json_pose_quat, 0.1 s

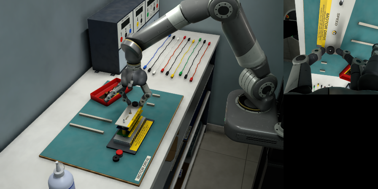R 569 58 154, 0 0 -100, 100 6 0, 33, tips 0 -29 176, 30 124 157, 0 27 178, -30 120 162. Base. Camera 207 1214 992, 23 -80 -55, -96 -27 -1
{"arm": {"position": [0.569, 0.058, 0.154], "rotation": [0.002, 0.687, 0.727, -0.001], "gripper": 0.033, "thumb": [0.000, -0.029, 0.176], "index": [0.030, 0.124, 0.157], "middle": [0.000, 0.027, 0.178], "ring": [-0.030, 0.120, 0.162]}, "base": [0.000, 0.000, 0.000]}

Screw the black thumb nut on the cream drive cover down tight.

{"arm": {"position": [0.569, 0.058, 0.152], "rotation": [0.002, 0.502, 0.865, 0.000], "gripper": 0.027, "thumb": [0.000, -0.024, 0.176], "middle": [0.000, 0.023, 0.178], "ring": [-0.030, 0.125, 0.157]}}
